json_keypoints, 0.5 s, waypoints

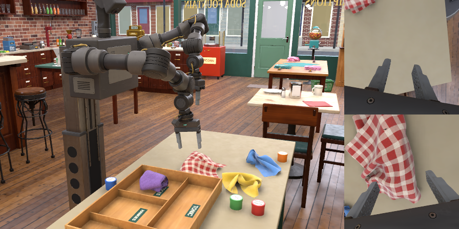R 514 -48 105, 15 0 -99, -99 -1 -15, 84. L 442 207 250, -1 0 -100, -87 49 1, 40. Base. Camera 1024 -1427 657, -38 89 -26, 92 40 0
{"right": {"points": [496.6, -47.7, 223.7, 565.7, -47.4, 112.6, 462.5, -48.5, 97.4]}, "left": {"points": [443.2, 206.1, 370.3, 416.2, 221.3, 250.6, 468.1, 191.9, 250.0]}, "base": [0.0, 0.0, 0.000]}

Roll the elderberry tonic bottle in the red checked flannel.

{"right": {"points": [530.0, -47.8, 227.6, 581.9, -47.2, 107.5, 477.6, -48.3, 107.7]}, "left": {"points": [443.3, 206.6, 370.2, 416.3, 221.7, 250.4, 468.2, 192.3, 249.9]}}
